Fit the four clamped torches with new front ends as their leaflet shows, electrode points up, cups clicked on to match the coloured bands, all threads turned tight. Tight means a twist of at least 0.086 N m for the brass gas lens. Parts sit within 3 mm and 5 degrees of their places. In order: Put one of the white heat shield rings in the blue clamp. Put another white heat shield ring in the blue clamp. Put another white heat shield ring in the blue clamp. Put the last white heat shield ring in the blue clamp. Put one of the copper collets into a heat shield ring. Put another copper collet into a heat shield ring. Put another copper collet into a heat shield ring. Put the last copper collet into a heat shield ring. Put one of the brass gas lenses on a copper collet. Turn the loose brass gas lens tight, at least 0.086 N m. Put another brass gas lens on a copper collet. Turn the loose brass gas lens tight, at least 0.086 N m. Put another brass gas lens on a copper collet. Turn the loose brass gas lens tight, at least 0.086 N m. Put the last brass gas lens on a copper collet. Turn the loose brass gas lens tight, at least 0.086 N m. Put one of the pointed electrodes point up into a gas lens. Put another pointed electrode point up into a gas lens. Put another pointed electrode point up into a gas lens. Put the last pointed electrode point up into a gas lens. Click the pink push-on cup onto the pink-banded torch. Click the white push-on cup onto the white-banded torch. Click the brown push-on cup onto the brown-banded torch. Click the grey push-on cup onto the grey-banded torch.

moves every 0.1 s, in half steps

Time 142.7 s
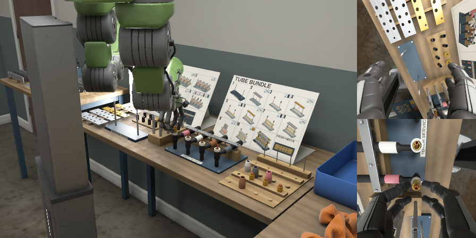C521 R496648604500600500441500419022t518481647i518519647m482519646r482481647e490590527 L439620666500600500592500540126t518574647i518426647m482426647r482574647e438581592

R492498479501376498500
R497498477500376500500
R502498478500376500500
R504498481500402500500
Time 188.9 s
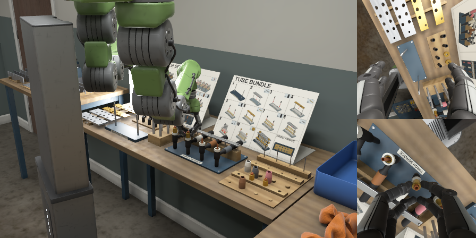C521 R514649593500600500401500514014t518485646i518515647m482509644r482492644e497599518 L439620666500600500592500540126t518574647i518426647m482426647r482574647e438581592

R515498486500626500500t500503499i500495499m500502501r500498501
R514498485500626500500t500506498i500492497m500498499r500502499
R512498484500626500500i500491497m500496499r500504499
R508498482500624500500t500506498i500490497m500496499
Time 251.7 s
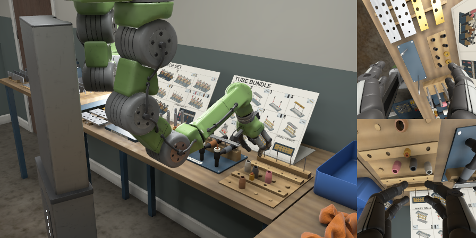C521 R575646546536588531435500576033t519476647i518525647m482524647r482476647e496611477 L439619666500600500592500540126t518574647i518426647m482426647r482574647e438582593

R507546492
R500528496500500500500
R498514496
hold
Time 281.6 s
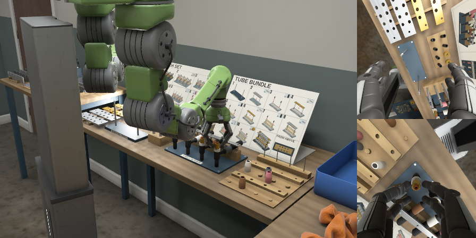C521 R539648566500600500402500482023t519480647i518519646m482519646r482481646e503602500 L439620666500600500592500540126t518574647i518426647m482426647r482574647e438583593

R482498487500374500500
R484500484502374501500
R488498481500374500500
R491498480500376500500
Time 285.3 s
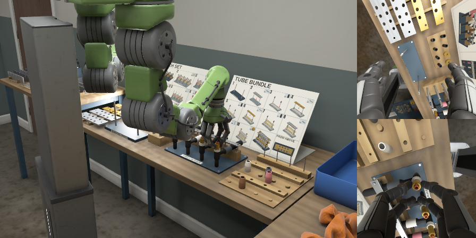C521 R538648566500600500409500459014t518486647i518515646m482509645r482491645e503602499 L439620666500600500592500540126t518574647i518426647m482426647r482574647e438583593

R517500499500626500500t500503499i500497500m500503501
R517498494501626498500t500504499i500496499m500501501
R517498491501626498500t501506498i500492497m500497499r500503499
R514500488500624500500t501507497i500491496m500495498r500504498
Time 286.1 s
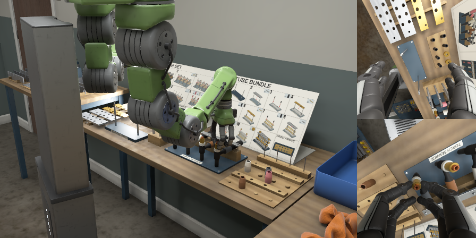C521 R544648563500600500468500595014t519486646i518515646m482508644r482492644e505608500 L439620666500600500592500540126t518574647i518426647m482426647r482574647e438583593

R497500477500626500500m500499500
R493500480500626500500
R490498482500626500500t500505498i499493498m500501500r500499500
R487498483500624500500t500504498i499494498e494506490
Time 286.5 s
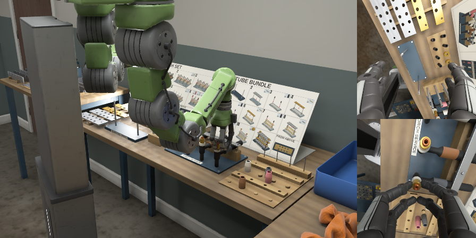C521 R543648559500600500563500578013t518486647i518515646m482508644r482492644e504611497 L439619666500600500592500540126t518574647i518426647m482426647r482574647e438583593

R485500486500624500500m500502501r500498501e493506491
R483500490500618500500t500503499i500496499e492506493
R488500493500578500500t500501500i500499500m500499500r500501500
Rt500499500i500501500m500499499r500501499
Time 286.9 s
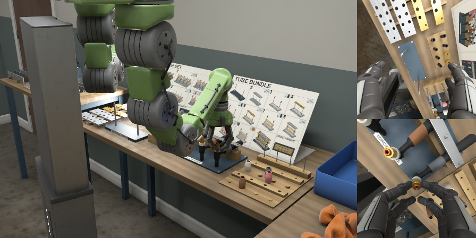C521 R540648557500600500599500513015t518485647i518516646m482509644r482491645e502613495 L439619666500600500592500540126t518574647i518426647m482426647r482574647e438583593

Rt500499500i500501500m500500499r500500499
Rt500498500i500502500m500502500r500498500
Rt500498500i500503500m500504500r500496500
Rt500497500
Ri500501500m500505501r500495501
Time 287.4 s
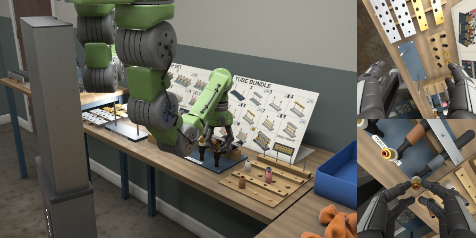C521 R541649557500600500599500511021t518482647i518519646m482511644r482489644e503613495 L439619666500600500592500540126t518574647i518426647m482426647r482574647e438583593

Rm500506502r500494502
Rm500506502r500494502
R501498498500492500500
R507498500500452500500m500503501r500497501
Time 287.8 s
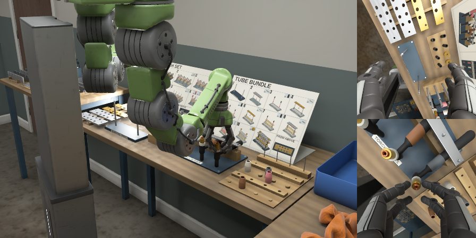C521 R541649557500600500599500513022t518481647i518519646m482517646r482483646e503613496 L439619666500600500592500540126t518574647i518426647m482426647r482574647e438583593

R512498503500406500500
R515498506500380500500
R514498508502376501500
R511498513502374501500
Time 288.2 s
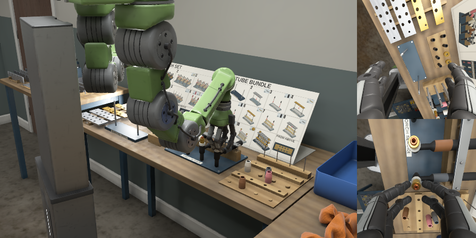C521 R543648559500600500564500577022t518481647i518519646m482519646r482481646e504610497 L439619666500600500592500540126t518574647i518426647m482426647r482574647e438583593

R507500516500374500500
R501498517501374498500
R498498515501376498500
R494498515500376500500
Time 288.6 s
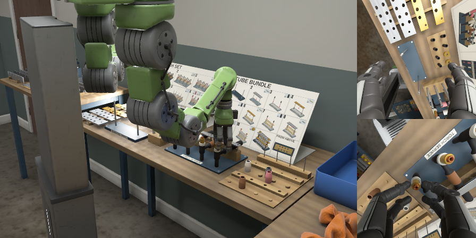C521 R544648562500600500491500600022t518481647i518519646m482519646r482481646e505607499 L439620666500600500592500540126t518574647i518426647m482426647r482574647e438583593

R490498513500374500500
R487498511500374500500
R483500509500374500500
R483498506500376500500
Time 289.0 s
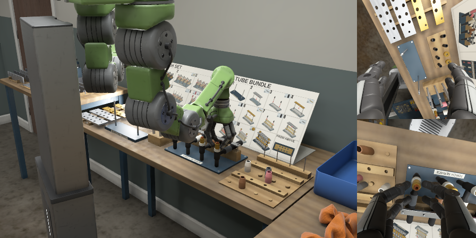C521 R542649566500600500411500546022t518481647i518519646m482519646r482481646e504604501 L439619666500600500592500540126t518574647i518426647m482426647r482574647e438583593

R481498500500376500500
R480498498502374501500
R481500493502374501500
R481498489500374500500
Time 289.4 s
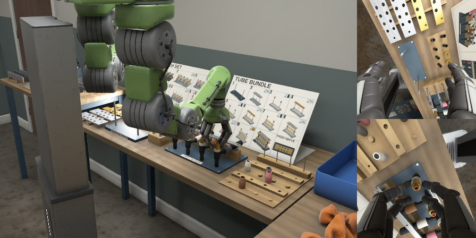C521 R538649566500600500408500460022t518481647i518519646m482519646r482481646e502601499 L439620666500600500592500540126t518574647i518426647m482426647r482574647e438583593

R484498484501374498500
R488498481500374500500
R491500480500374500500
R495498481500376500500
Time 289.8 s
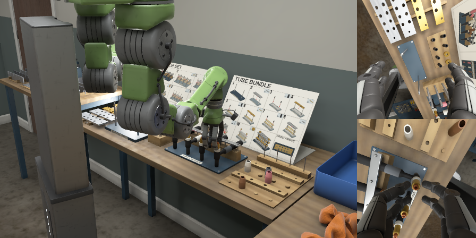C521 R536648563500600500473500404022t518481647i518519646m482519646r482481646e500599495 L439619666500600500592500540126t518574647i518426647m482426647r482574647e438583593

R499500478500376500500
R503498479500376500500
R510498480500374500500
R513498482500374500500
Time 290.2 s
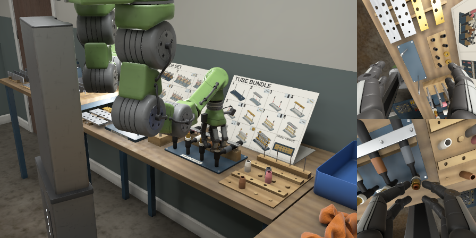C521 R536648559500600500557500418022t518481647i518519646m482519646r482481646e499596492 L439619666500600500592500540126t518574647i518426647m482426647r482574647e438583593

R514500485500374500500
R516500489500374500500
R516500493500382500500t500503500i500498500m500498500r500503500
R512498495500424500500t500505500i500495500m500496500r500505500
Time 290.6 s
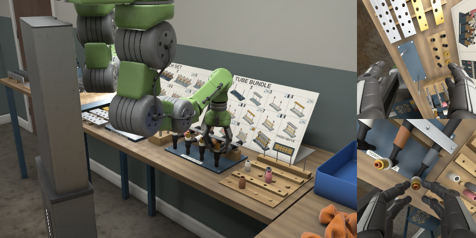C521 R539649557500600500598500482022t518481647i518519646m482519646r482481647e500592491 L439619666500600500592500540126t518574647i518426647m482426647r482574647e438583593

R504498498e502484501 Le499502502
Ri500498500m500499500r500502500
R499498497500500500500t500507497i500492497m500493497r500508497
Rt500512495i500484493m500485494r500515493
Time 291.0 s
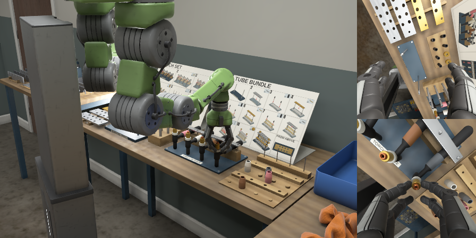C521 R540649557500600500600500505015t518485647i518516647m482515646r482487646e500590491 L439619666500600500592500540126t518574647i518426647m482426647r482574647e438583593

R499498497t500513494i500482491m500484493r500516492
Ri500482492r500511495
Ri500484494m500493498r500507498
Rt500511496i500485494m500494498r500506498
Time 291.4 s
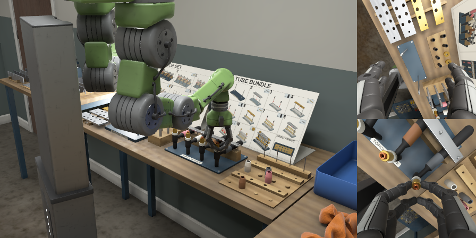C521 R540649557500600500600500505013t518486646i518514646m482506642r482495642e500590491 L439619666500600500592500540126t518574647i518426647m482426647r482574647e438583593

hold
Rt500510496i500486495m500495498r500504498
R499496497t500508497i500488496m500497499r500503499
Rt500507498i500490497m500499500r500501500
Rt500506498i500491497m500501500r500499500
Rt500505498i500493498m500502501r500498501
Rt500504498i500495498m500503501r500497501
R494498499501526498500t500503499i500496499m500504502r500496502
R488498500501574498500i500497499m500504501r500496501
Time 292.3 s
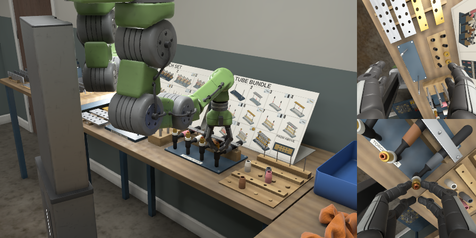C521 R540648557500600500600500499015t518485647i518515647m482510645r482491645e500590491 L439619666500600500592500540126t518574647i518426647m482426647r482574647e438583593

R483498501502610501500i500496499m500502501r500498501
R481498505502624501500i500496498
R483500509500626500500i500495498m500499500r500501500
R488500512500626500500
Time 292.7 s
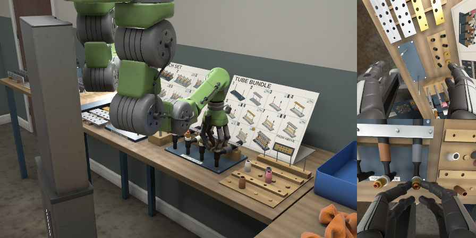C521 R537648559500600500567500426014t518485647i518515646m482512646r482489645e499594492 L439619666500600500592500540126t518574647i518426647m482426647r482574647e438583593

R491500515500626500500i500496499m500500499r500499500
R495498516500626500500i500497499m500501500
R500498516500626500500t500502499i500498499m500502500
R502500515502626501500t500503499i500496499m500501501
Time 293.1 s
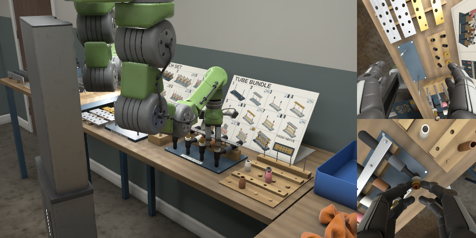C521 R536648563500600500485500401014t518485647i518515646m482512645r482488645e500598495 L439619666500600500592500540126t518574647i518426647m482426647r482574647e438583593

R508500514500626500500t500504498i500495498m500499499r500502499
R512498512500624500500t500506498i500491497m500495498r500505498
R514498508500624500500
R516498505501626498500t500508497i500489496m500494498r500506498
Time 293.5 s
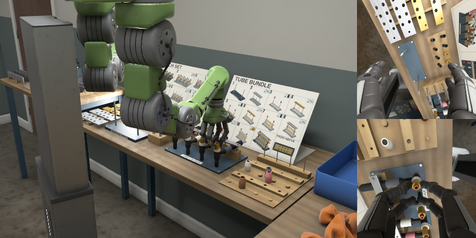C521 R538648566500600500414500449013t518485647i518515646m482509644r482492644e502600499 L439620666500600500592500540126t518574647i518426647m482426647r482574647e438583593

R518498501500626500500i500490496m500497499r500503499
R518498497500626500500t501507498i500492497m500499500r500501500
R517498494500626500500t501505498i499494498m500501501r500499501
R516498489501626498500t501504498i499495498m500503501r500497501
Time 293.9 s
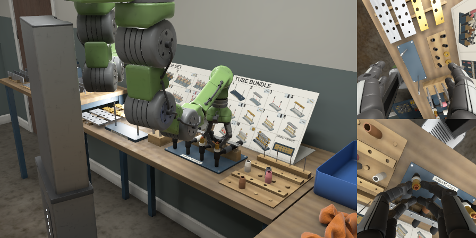C521 R542648566500600500406500535013t518486647i518515646m482508644r482493644e504603501 L439620666500600500592500540126t518574647i518426647m482426647r482574647e438583593

R514500485500626500500t500503499i499496499m500504501r500496501
R511500481500626500500i499497499m500504501r500496501
R507498481500624500500i499495499m500501501r500499501
R503498479500624500500t500505498i499493497m500498499r500502499
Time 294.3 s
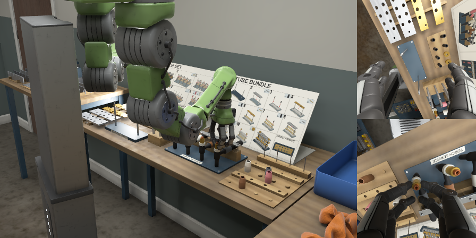C521 R544648564500600500458500591014t518485647i518515647m482512645r482490645e505606500 L439619666500600500592500540126t518574647i518426647m482426647r482574647e438583593

R499500478500626500500i499492497m500497499
R496500479500626500500r500502499
R492498479500626500500i499493498m500499500
R488498481500624500500i499492498m500499500r500501500
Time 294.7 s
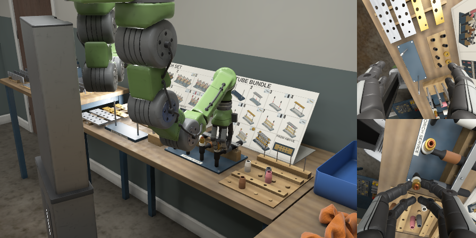C521 R544648559500600500554500584013t518486647i518515646m482509644r482492644e504610497 L439619666500600500592500540126t518574647i518426647m482426647r482574647e438583593

R486500485500624500500i499492497
R482500487500626500500i499492497
R485498491500600500500t500502499i500496499
R491498495500552500500t500501500i500500501
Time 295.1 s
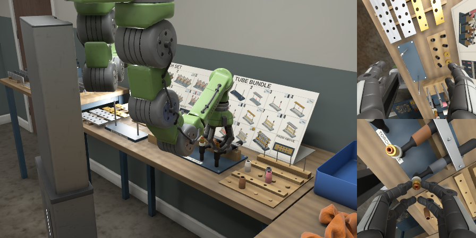C521 R541649557500600500599500517014t518486646i518515647m482509644r482492644e503613495 L439620666500600500592500540126t518574647i518426647m482426647r482574647e438583593

Rt500499500i500501500m500502500r500498500
Rt500498500i500502500m500503500r500497500
Ri500502499m500504500r500497500
Rt500497499i500503499m500504500r500496500
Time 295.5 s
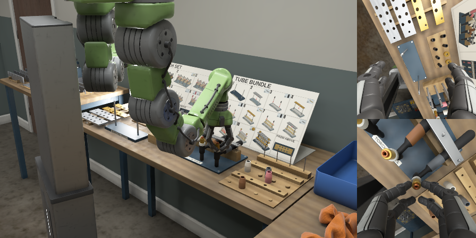C521 R540649557500600500599500511018t518484647i518517647m482511644r482490644e503613495 L439619666500600500592500540126t518574647i518426647m482426647r482574647e438583593

Rt500497500i500502500m500505501r500494501
Rm500505502r500494502
R503500499500474500500m500505502r500494502
R511500502500428500500
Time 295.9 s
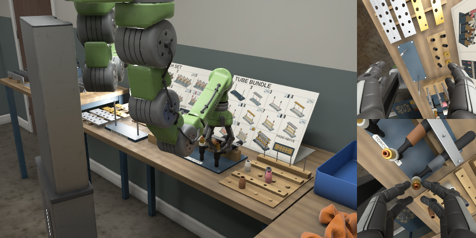C521 R541649557500600500599500517023t518481647i518519647m482517646r482484646e503613496 L439620666500600500592500540126t518574647i518426647m482426647r482574647e438583593

R514498504500392500500m500503501r500497501
R515498506500378500500
R513498510500376500500
R511498513502376501500
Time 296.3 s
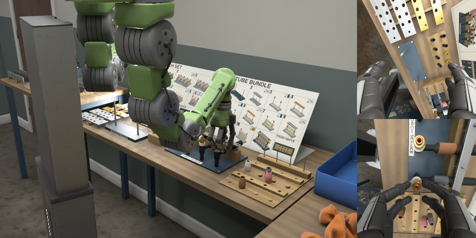C521 R544649559500600499556501583023t518481647i518519647m482519647r482481647e504610497 L439619666500600500592500540126t518574647i518426647m482426647r482574647e438583593

R504498516502376501500
R500498516501376498500
R495498516501376498500
R494498515500376500500
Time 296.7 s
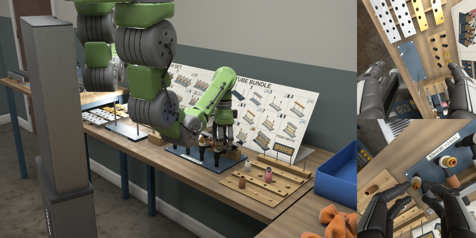C521 R544649563500600500472500596023t518481647i518519647m482519647r482481647e505607500 L439620666500600500592500540126t518574647i518426647m482426647r482574647e438583593

R490498513500376500500
R487498511500376500500
R482500508500376500500
R481498505502376501500
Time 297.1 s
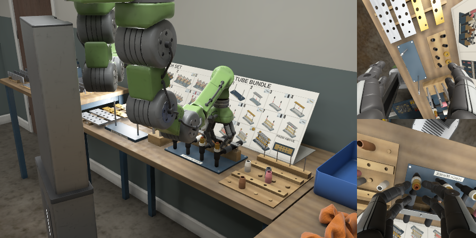C521 R542649566500600499408500539023t518481647i518519647m482519647r482481647e504604501 L439619666500600500592500540126t518574647i518426647m482426647r482574647e438583593

R479498499502376501500
R480498495501376498500
R480500490501376498500
R484498488500376500500
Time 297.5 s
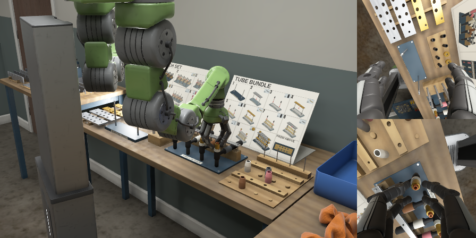C521 R538649566500600500407500464023t518481647i518519647m482519647r482481647e502602499 L439620666500600500592500540126t518574647i518426647m482426647r482574647e438583593

R488498488500402500500
R493498491500448500500
R499500495
hold
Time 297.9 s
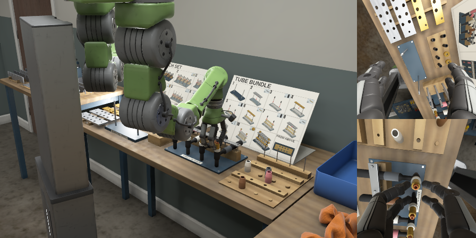C521 R536649564500600500440500420023t518481647i518519647m482519647r482481647e501601497 L439619666500600500592500540126t518574647i518426647m482426647r482574647e438583593

hold
hold
Rt500503500i500497500m500497500r500503500
Rt500505500i500495500m500495500r500505500
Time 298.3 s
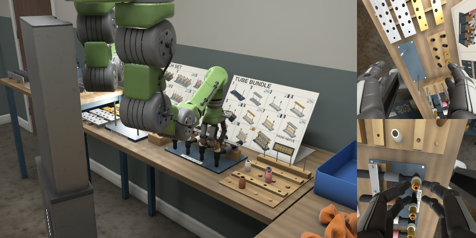C521 R536649565500600500440500420020t518482647i518518647m482518647r482482647e501601497 L439619666500600500592500540126t518574647i518426647m482426647r482574647e438583593

Rt500505500i500495500m500495500r500505500
Rt500505500i500495500m500495500r500505500
Rt500503498i500496498m500496498r500504498
Rt500506497i500490496m500492496r500508496
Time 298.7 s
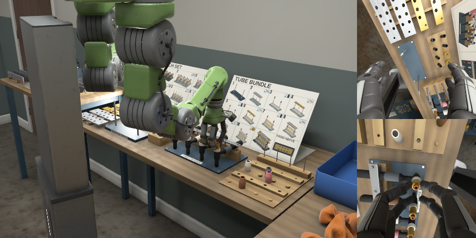C521 R536649565500600500440500420014t518485647i518515647m482513646r482487646e501601497 L439620666500600500592500540126t518574647i518426647m482426647r482574647e438583593

Rt500509496i500487494m500489495r500511495
Rr500508496
R501498498500508500500t500510497i500487495m500494498r500506498
R505498503500548500500
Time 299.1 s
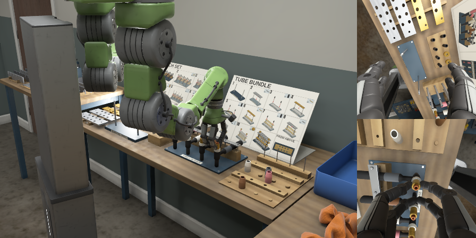C521 R537649565500600500436500424012t518486646i518514646m482506643r482494643e501601497 L439619666500600500592500540126t518574647i518426647m482426647r482574647e438583593

R510498506500592500500
R515498506500618500500t500509496
R517498503500624500500
R517498499500626500500
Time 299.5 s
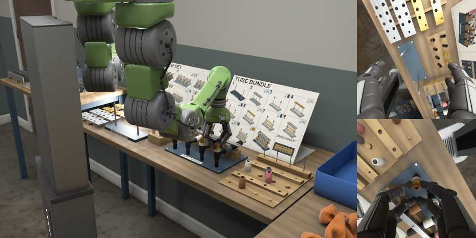C521 R540649566500600500400500495012t518486646i518514646m482506643r482494643e503603500 L439620666500600500592500540126t518574647i518426647m482426647r482574647e438583593

R517498494500624500500
R517498491501624498500
R514498488501624498500
R512498484500624500500
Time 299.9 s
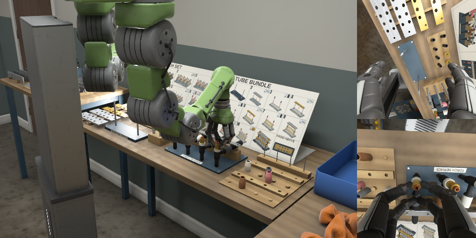C521 R543649565500600500432500574012t517486646i518514646m482506643r482494643e505606500 L439619666500600500592500540126t518574647i518426647m482426647r482574647e438583593

R508498482500624500500
R507498481500624500500
R505498480500626500500
R501498479502626501500
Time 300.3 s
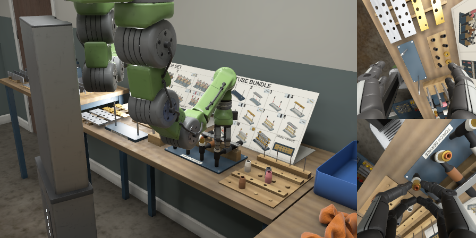C521 R544649561500600500514500599012t518486646i518514646m482506643r482494643e505609499 L439620666500600500592500540126t518574647i518426647m482426647r482574647e438583593

R496498479500626500500
R492498479500624500500
R487498483500616500500t501507497i499490496m500496498r500504498
R487500490500576500500t501502499i500496499m500499500r500501500
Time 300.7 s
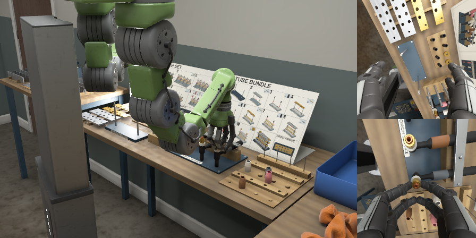C521 R543649558500600500582500557013t517486646i518514646m482506643r482494643e504612496 L439619666500600500592500540126t518574647i518426647m482426647r482574647e438583593

R492498498t500499500i500501500m500501500r500499500
Rt500499500i500501500m500501500r500499500
Rt500498500i500502500m500502500r500498500
Rt500498500i500502500m500503500r500497500
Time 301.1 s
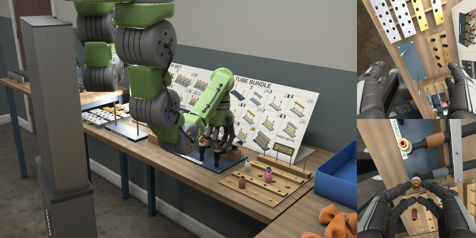C521 R542648558500600500585500552017t518483646i518516647m482508644r482492644e504612496 L439620666500600500592500540126t518574647i518426647m482426647r482574647e438583593

Rt500497500i500503500m500504500r500496500
Rm500506501r500493501
Rm500507502r500493502
Rt501499500m500507502r500493502
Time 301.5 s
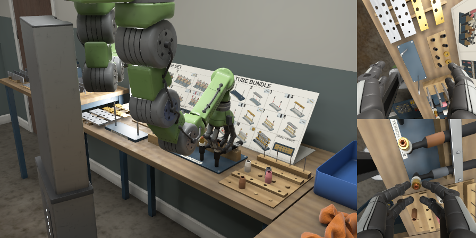C521 R542649558500600500585500552022t518481646i518519647m482515645r482485645e504612496 L439619666500600500592500540126t518574647i518426647m482426647r482574647e438583593

R499500497500492500500m500505502r500495502
R503500502500452500500
R509498505500416500500m500502501
R509498505500430500500
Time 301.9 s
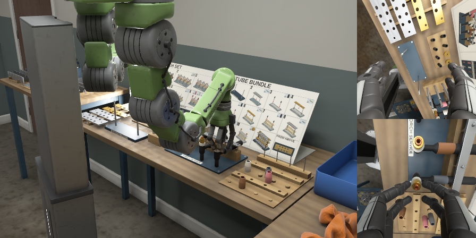C521 R544649559500600500560500580023t519480647i518519647m482519647r482481646e504611497 L439619666500600500592500540126t518574647i518426647m482426647r482574647e438583593

Rr500499500
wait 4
R498500496
hold
hold
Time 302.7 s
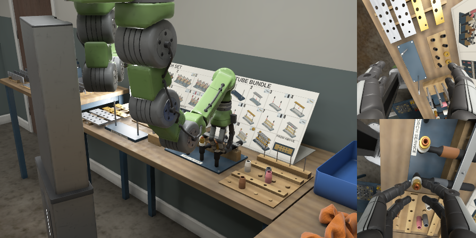C521 R544649559500600500555500583023t519480647i518519647m482519647r482481646e504611497 L439619666500600500592500540126t518574647i518426647m482426647r482574647e438583593

hold
Rt500505500i500495500m500495500r500505500
hold
Rt500505500i500495500m500495500
Rt500505500i500500499m500494500r500505500
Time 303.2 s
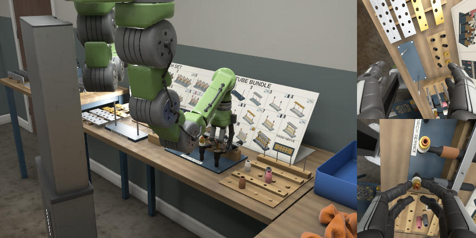C521 R544649559500600500555500583016t519485647i518517647m482515647r482485646e504611497 L439620666500600500592500540126t518574647i518426647m482426647r482574647e438583593

Rt499500500i500500499m500495500r500505500
Rm500494500r500505500
Rt500499500m500494500r500505500
Rm500494500r500505500
